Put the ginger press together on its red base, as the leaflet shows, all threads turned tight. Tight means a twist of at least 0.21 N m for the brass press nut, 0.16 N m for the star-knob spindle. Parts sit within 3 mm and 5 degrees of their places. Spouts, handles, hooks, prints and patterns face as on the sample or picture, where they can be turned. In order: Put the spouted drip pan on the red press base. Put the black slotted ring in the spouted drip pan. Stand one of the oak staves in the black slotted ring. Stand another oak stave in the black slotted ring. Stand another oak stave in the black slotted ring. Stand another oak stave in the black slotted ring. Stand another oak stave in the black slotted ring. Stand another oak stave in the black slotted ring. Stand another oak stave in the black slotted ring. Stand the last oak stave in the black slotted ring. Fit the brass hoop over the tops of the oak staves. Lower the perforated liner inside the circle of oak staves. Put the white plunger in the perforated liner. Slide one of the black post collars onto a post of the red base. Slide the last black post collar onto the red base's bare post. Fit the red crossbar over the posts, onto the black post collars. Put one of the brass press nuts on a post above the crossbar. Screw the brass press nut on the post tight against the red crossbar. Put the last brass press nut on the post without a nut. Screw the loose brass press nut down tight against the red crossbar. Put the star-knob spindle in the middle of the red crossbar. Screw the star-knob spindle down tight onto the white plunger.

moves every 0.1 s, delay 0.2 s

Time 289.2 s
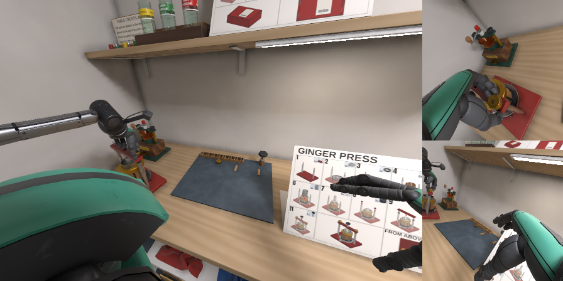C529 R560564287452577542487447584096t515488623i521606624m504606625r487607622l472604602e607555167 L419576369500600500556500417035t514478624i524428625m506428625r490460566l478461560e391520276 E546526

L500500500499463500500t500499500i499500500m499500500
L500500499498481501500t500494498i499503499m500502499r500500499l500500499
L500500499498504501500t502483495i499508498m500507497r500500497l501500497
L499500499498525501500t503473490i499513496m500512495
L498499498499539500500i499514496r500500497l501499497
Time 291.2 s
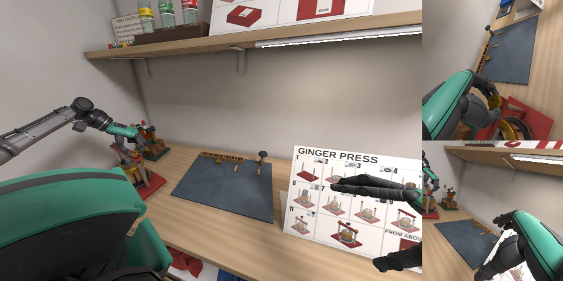C529 R560564287452577542487447584096t515488623i521606624m504606625r487607622l472604602e607555166 L418576369498600501402498480021t513469623i524433625m506435625r490458556l478459551e390541288 E546526

L500500499499536500500t500500499i499500500m500500501
L499500499499524500500t500501500i500498500m500498500
L499500499499512501500t500501500i500498500m500498500
Lt500501500i500498500m500498499
L499499499500500500500t500502500i500497500m500498500
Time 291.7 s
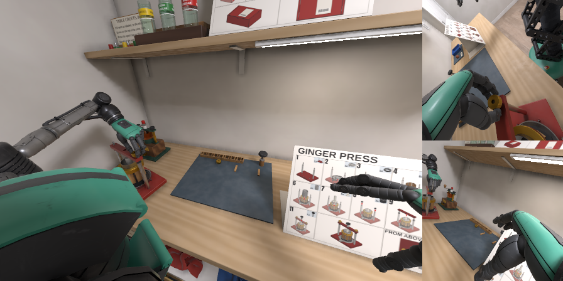C529 R560564287452577542487447584096t515488623i521606624m504606625r487607622l472604602e607555167 L418576370499600502409498542025t513471623i524431626m505433625r490457556l478459551e396539302 E546526

Lt500503500i500496500m500496500
Lt500503500i500498500
L501500500499494500500
L501500500499482500500t501503501r500501502l500501502e494506489
L501499500499467500500m501500500r500502506l501503503
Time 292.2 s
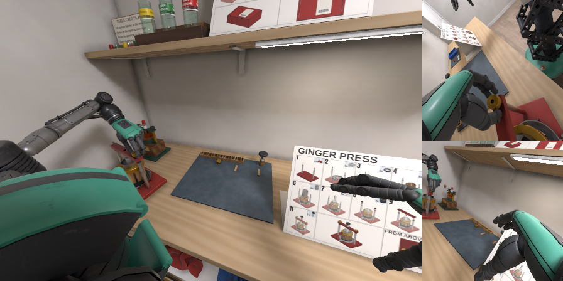C529 R560564287452577542487447584096t515488623i521606624m504606625r487607622l472604602e607555167 L418576370499600502409498542032t513474623i524427626m505428625r490457556l478459551e396539302 E546526

L501499499500455500500t501503501r500500505l501502505
L501498498500448499500r500501503
L501498498500445499500t501501500r500500502l500500502
L500499499501444499500r500500502l500500502
L501499500501444500500r500500502
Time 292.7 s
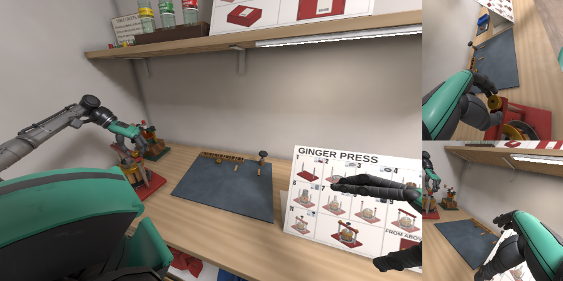C529 R560563287452577542487447584096t515488623i521606624m504606625r487607622l472604602e607555167 L419576369499600499404498472035t514478624i524428626m506428625r490459561l479461556e389541282 E546526

L501499500501446500500r500500502e498478462
L501499500501449500500r500500502l501500502
L501499500501451500500r500500502e504467484
L502500499500452500500e502484496
L501500500500452499500r500501501l500500501e499504507
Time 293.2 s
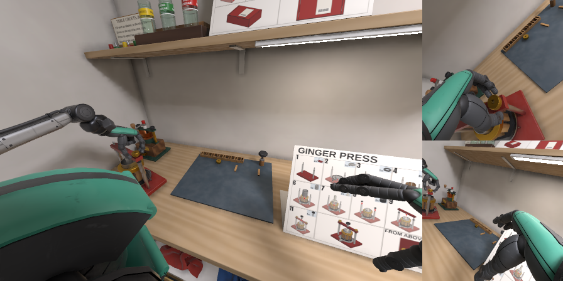C529 R560563287452577542487447584096t515488623i521606624m504606625r487607622l472604602e607555167 L419576369499600500469499405036t515478624i524428626m506428625r490459565l479461558e388528265 E546526

L500500501501449499500e500502520
L500500501500446500500t500498500i500503500m500502500
L500500500500444501500t500495500i500506500m500504500e506489543
L501500500499445501500m500504500
L500500501499453501500t500495500i500505500m500504500
